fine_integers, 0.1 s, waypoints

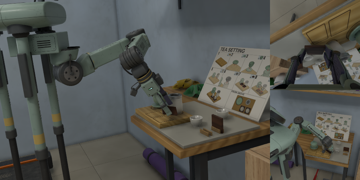R 634 -173 92, 49 19 -85, 3 97 23, 57. Base. Camera 533 -1288 426, -2 97 -22, 100 0 -9
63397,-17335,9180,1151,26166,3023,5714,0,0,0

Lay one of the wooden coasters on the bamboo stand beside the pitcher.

62050,-15692,8811,-2552,26291,1908,5142,-31,26,-2
